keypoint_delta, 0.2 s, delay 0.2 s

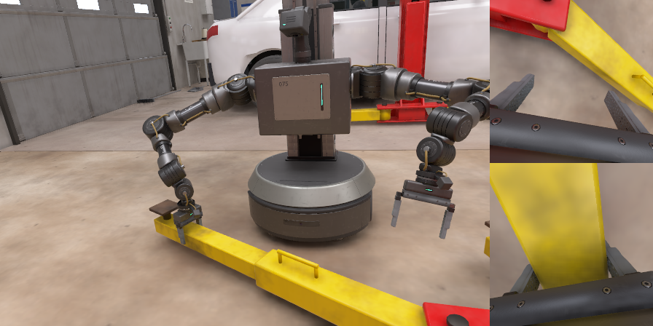R -289 727 1241, 0 100 0, -67 0 -75, 80. L 414 519 826, -29 92 -26, -92 -19 34, 110. Camera 804, -3 33 94, 100 10 0

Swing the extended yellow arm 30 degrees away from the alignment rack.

R573501576499500485499500513 L500500500
